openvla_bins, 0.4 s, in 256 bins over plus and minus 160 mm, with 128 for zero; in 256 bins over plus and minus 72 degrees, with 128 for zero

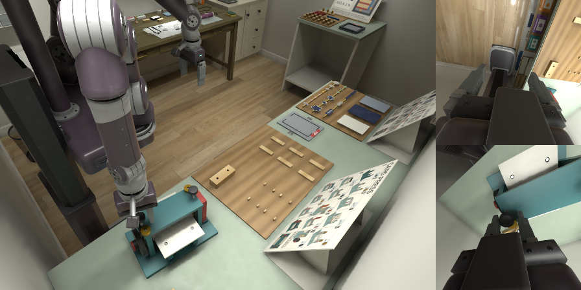R -209 205 723, -5 73 68, 92 -22 31, 39. L -102 -271 1049, -5 72 69, 70 52 -49, 94. Base. Camera 1679, 5 -72 -69

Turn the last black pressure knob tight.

128 128 129 132 72 75 106 128 128 128 128 128 128 255 128 128 128
